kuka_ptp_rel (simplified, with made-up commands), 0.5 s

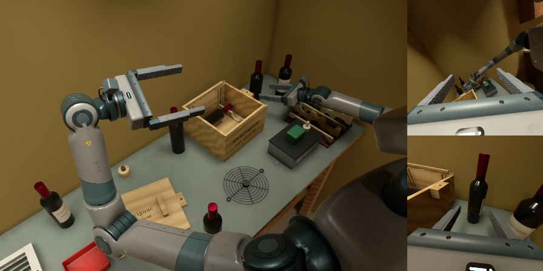R joints 43 49 -52 85 -122 17 4, 827 -319 102, 85 40 -34, 43 -90 0, 86. L joints 55 35 4 109 -59 90 -34, 512 208 528, 3 -99 -14, -96 1 -27, 128. Torso joints 774. Base. Camera -33 425 989, 61 -29 -73, -45 -90 -2

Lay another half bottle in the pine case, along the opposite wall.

R: PTP_REL {A1 7.26, A2 -5.06, A3 -8.91, A4 -10.76, A5 9.57, A6 -4.69, A7 -7.59}
L: PTP_REL {A1 -0.03, A2 0.01, A3 0.03, A4 0.11, A5 0.01, A6 -0.04, A7 0.05}
